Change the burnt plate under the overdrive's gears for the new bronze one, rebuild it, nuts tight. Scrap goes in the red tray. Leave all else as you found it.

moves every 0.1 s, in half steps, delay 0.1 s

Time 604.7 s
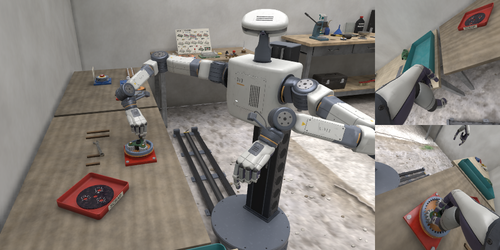C526 R444658541500600501550501413002t514534624i516557625m507545563r490543556l478542551e461590629 L544637427500600500584500554032t515486624i515421626m506457574r491460566l479461560e646606431

R500500502500582500500
R500500500500562500500
R500500500498534500500
hold
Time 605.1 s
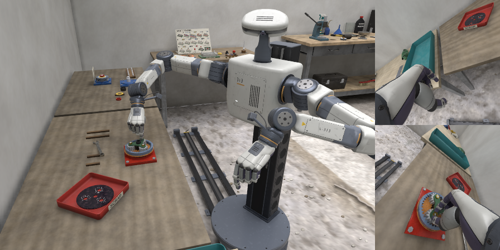C526 R444658542500600500500500400002t514534624i516558625m507545563r490543556l478542551e468592640 L544637427500600500584500554032t515486624i515421626m506457574r491460566l479461560e646606431

R500500500500502500500t503510497
hold
R500500500
Rt503509498i501493498
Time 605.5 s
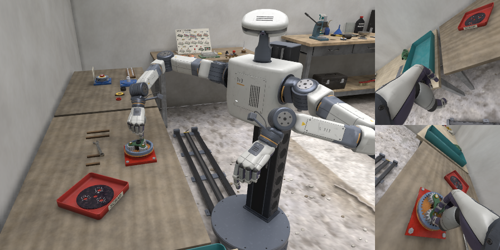C526 R444658542500600500498500400002t514534624i516558625m507545563r490543556l478542551e468592641 L544637427500600500584500554032t515486624i515421626m506457574r491460566l479461560e646606431

R500498500t501504499i500497499
R500494500t500499500i500501500
R500492500500484500500t500497500i500502500
R500492500500460500500i500502500
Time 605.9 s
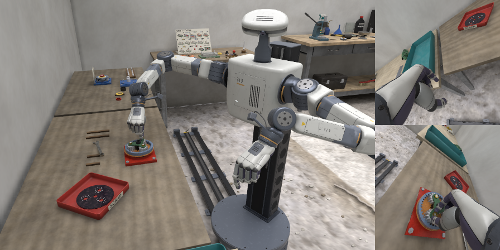C526 R443657542500600500499500400004t515533624i516559625m507545563r490543556l478542551e468592641 L544637427500600500584500554032t515486624i515421626m506457574r491460566l479461560e646606431

R500494500502432500500
R500494500500408500500t499500500
R500496498500392500500t500501500i500501500m500500502r500499501l500499501
R500496498498384500500t501500500m500501504r500499502
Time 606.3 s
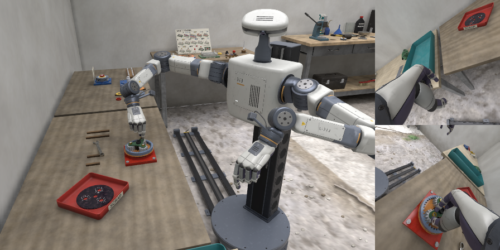C526 R444656542500600500546500411006t514532624i516561625m507545563r490543556l478542551e464591635 L544637427500600500584500554032t515486624i515421626m506457574r491460566l479461560e646606431

R500498498500380500500t501499500i500502500m500499506r500498506l501498505
R500498498500378500500m500497505r500499504
R500500498502378500500m499498505r500499506l500499503e470486391
R500500500502378500500m499500505r500499505l500500502
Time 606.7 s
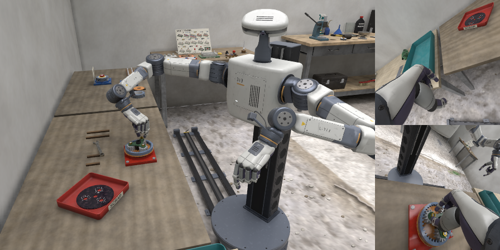C526 R444655541500600499596500473007t515531624i516563625m507543569r490541561l479539556e456591617 L544637427500600500584500554032t515486624i515421626m506457574r491460566l479461560e646606431

R500500502502376500500
R500500502502376500500m500500502l501500502e491488419
R498500502502380502500m500500501r500500501
R498500502502380502500l500500502e501472449
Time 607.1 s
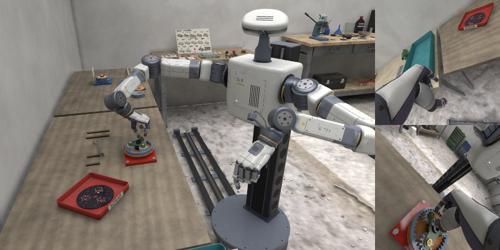C526 R444655541501600499584500554007t515531624i516563626m506543574r490540565l479539558e453589599 L544637427500600500584500554032t515486624i515421626m506457574r491460566l479461560e646606431

R498500502502380502500l500500502e504460464
R500498500502378502500e506452475
R500498500500378502500
R500500502500380500500
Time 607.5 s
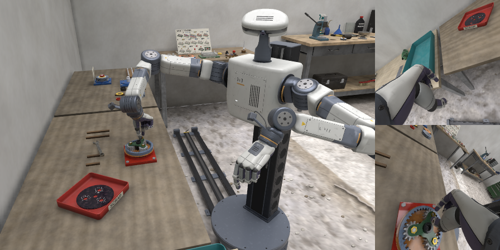C526 R444655542500600500517500598007t515531624i516563626m506543574r490540566l478539560e453582591 L544637427500600500584500554032t515486624i515421626m506457574r491460566l479461560e646606431

R498500502500380500500e505476529
R500500502500380500500
R500498500500380500500
R500498500500378500500
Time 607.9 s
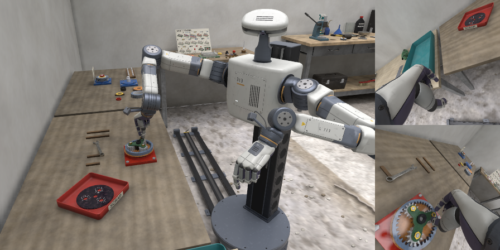C526 R444655542500600500439500580007t515531624i516563626m506543574r490540566l478539560e454577596 L544637427500600500584500554032t515486624i515421626m506457574r491460566l479461560e646606431

R500500500500378500500e513522602
R500500500500380500500e521544625
R500500502500380500500
R500500502500380502500e546558632
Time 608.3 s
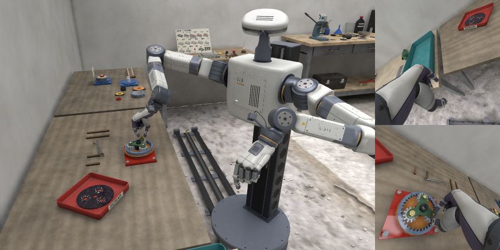C526 R444655542501600500400501509007t515531624i516563626m506543574r490540566l478539560e457580615 L544637427500600500584500554032t515486624i515421626m506457574r491460566l479461560e646605431

R498500500498384502500
R498502502498394500500
R496502501498404500500
R496504499498418500500
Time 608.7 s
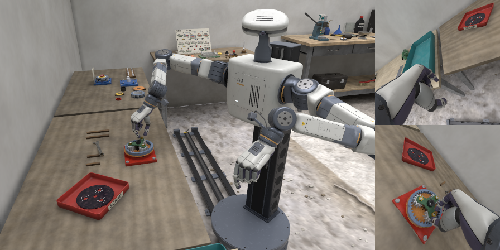C526 R444655542500600501422501437007t515531624i516563626m506543574r490540566l478539560e466589637 L544637427500600500584500554032t515486624i515421626m506457574r491460566l479461560e646606431

R496504499498434500500
R496504499498460500500
hold
hold
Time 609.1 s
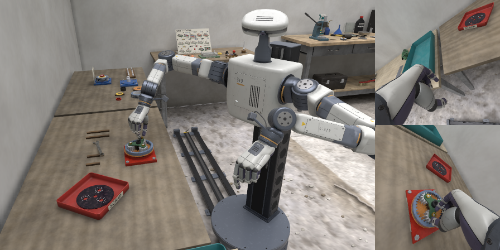C526 R444656542499600500453500412007t515531624i516563626m506543574r490540566l478539560e470592643 L544637427500600500584500554032t515486624i515421626m506457574r491460566l479461560e646606431

hold
R500498502t500504500i500495500
hold
R500500500i500495500
R500504500t500503500i500496500
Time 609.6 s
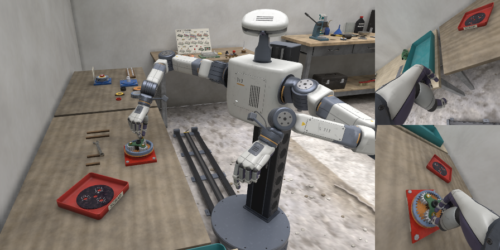C526 R444656542500600500453500412002t515534624i516559626m506543574r490540566l478539560e470592643 L544637427500600500584500554032t515486624i515421626m506457574r491460566l479461560e646606431

R500508500t500503500
R500510500500504498500t500502499i501496498l501500499
R500510500502522498500t500505498i501493497m500500497r500500497l501500498
R500510502502546498500l501500497
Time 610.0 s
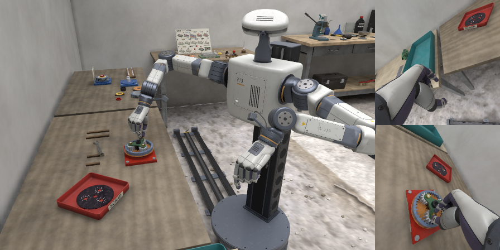C526 R443656541500600500451500413000t515535624i516557625m506544574r490540566l479539559e470592643 L544637427500600500584500554032t515486624i515421626m506457574r491460566l479461560e646606431

R500510502502572500500m500500497r500500497
R500510502500592500500m500500497r500500497l500500498e469500456
R500510502500606500500m500500497l500500498
R500510502500616500500
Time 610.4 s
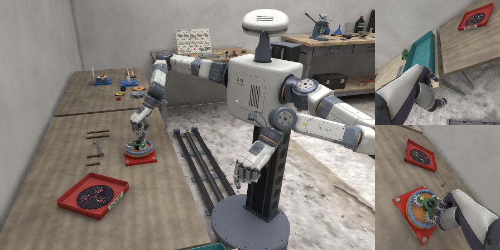C526 R443656541500600500415500447000t514538623i516554624m506544570r490540562l479539556e466591638 L544637427500600500584500554032t515486624i515421626m506457574r491460566l479461560e646606431

R502510502502622498500t502503499i501496499m500500497r500501498l500501498
R502510502502624498500t502503499i501496498m500500497r500501498e452484376
R502510502502622498500e462486376
R504510503502622500500t501503499i500495498m500500497r500501497l500501498e473494386
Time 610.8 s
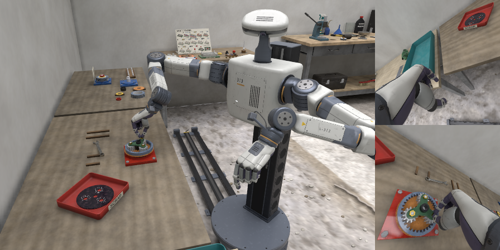C526 R443656542500600499403500525000t515540622i517553624m506544566r490541560l479540554e457589619 L544637427500600500584500554032t515486624i515421626m506457574r491460566l479461560e646606431

R504512501502624500500e482482391
R504510501502622498500e492468403
R504510501502622498500m500501498r499501499l500501499e499458423
R504510501500622498500e500484443
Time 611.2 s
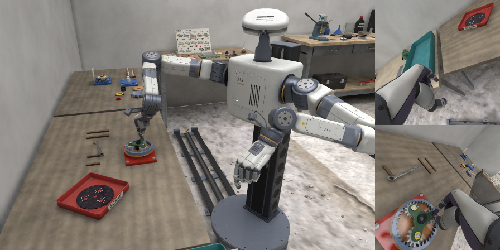C526 R443656542500600499454500589000t515540622i517553624m506544564r490542557l478541552e453585599 L544637427500600500584500554032t515486624i515421626m506457574r491460566l479461560e646605431

R504510499500624498500e498510465
R502510498500624498500e496524485
R502510498500622498500e498522502
R503510496500622500500
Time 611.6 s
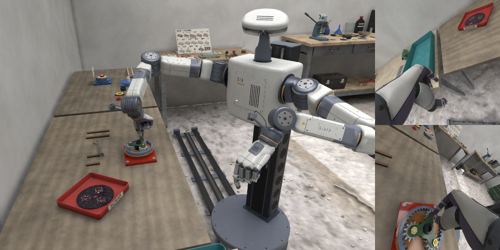C526 R444656542500600500534500594000t515540622i517553624m506545563r490542557l478542552e453584591 L544637428500600500584500554032t515486624i515421626m506457574r491460566l479461560e646606431

R501510496500624500500
R500510498500624498500
R498510498498622498500
R498510498498622500500
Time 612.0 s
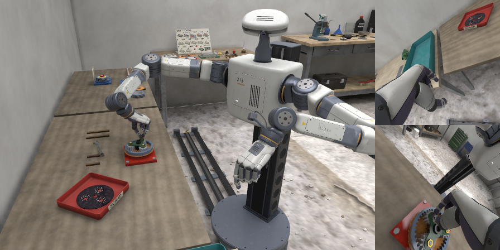C526 R444656542500600500593500538000t515540622i517552623m506545563r490542557l478542552e453587597 L544637427500600500584500554032t515486624i515421626m506457574r491460566l479461560e646606431

R498510498500622500500
R498510500500622500500
R496510499500624500500
R496512499498624500500
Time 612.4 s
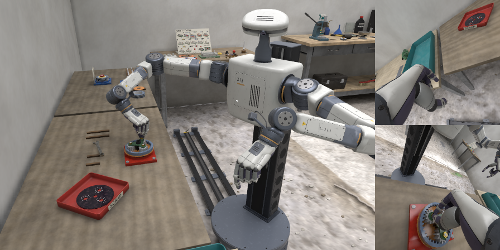C526 R444656541499600501591501458000t515539622i517552623m506545563r490542557l478542552e456590614 L544637427500600500584500554032t515486624i515421626m506457574r491460566l479461560e646606431

R498512502498620500500
R497512504498614500500
R497512504500602498500
R497512504500586498500
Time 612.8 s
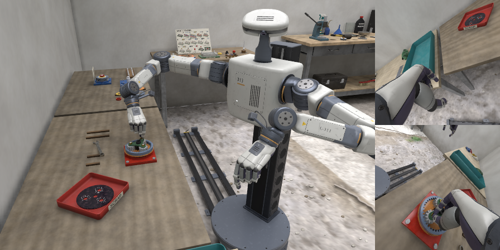C526 R444656541499600500534501406000t515539622i517552623m506545563r490542557l478542552e464591634 L545637427500600500584500554032t515486624i515421626m506457574r491460566l479461560e646606431

R499510504498562498500
R499510504498534500500
hold
hold
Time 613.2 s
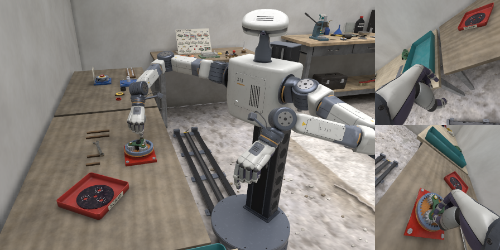C526 R443656541500600499498499400000t515540622i517553624m506545563r490542557l478542552e468593641 L544637427500600500584500554032t515486624i515421626m506457574r491460566l479461560e646606431

hold
R499506504t501503500i501496499m500500501
R499504504502496498500t501499501i500501500m500500502r500500502l501500501
R499502504502478498500t500493502i499507501m500499507r500498506l501498505e494492489
R500500502502454500500t500491502i498509502m500499510r500498508l501497507
R500500500500424500500t500490502i498510502
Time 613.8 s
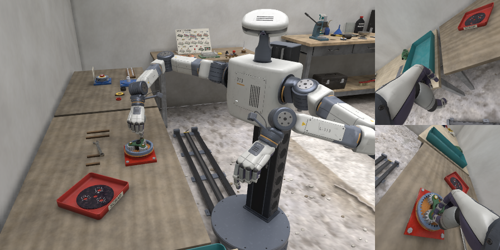C526 R443656542500600500503500400000t515540623i517554624m506545565r490542559l479541553e468592641 L544637427500600500584500554032t515486624i515421626m506457574r491460566l479461560e646606431

R500498498500402500500t500495501i499507501m500500505r500500504
R500496498500388498500t500498500i500502500l500500502
R500498498500382500500i500499500l500500501
R500500498500378500500
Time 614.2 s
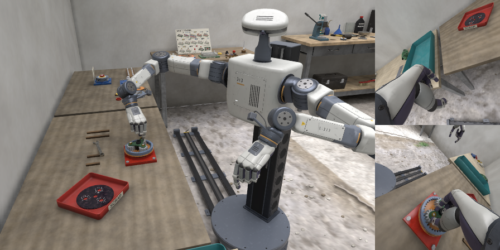C526 R443656542500600500560501420008t515531624i515564626m507544574r490540566l479539559e461591630 L544637427500600500584500554032t515486624i515421626m506457574r491460566l479461560e646606431

R502500498500378500500
R500498500500378500500e472492394
R500500500502378500500
R500500500502378500500
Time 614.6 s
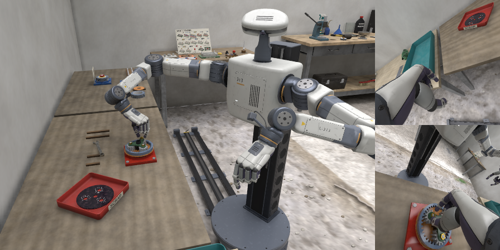C526 R444656541500600499599500490008t515531624i515563626m507544574r490540566l478539560e454590610 L544637427500600500584500554032t515486624i515421626m506457574r491460566l479461560e646606431

R500500500502378500500e493486424
R498500502502378502500e498476441
R498498502502380502500e502460452
R500500500502378502500e504456462
